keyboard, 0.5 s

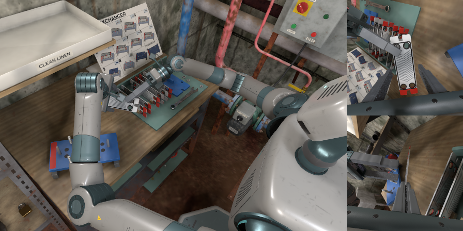R -113 725 701, -74 44 -51, 10 82 57, 2. L -171 704 674, 10 82 57, -14 58 -81, 73. Base. Camera 848, 8 75 65, 99 -11 0

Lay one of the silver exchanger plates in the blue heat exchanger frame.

R> x2 L> d2 f17 w13
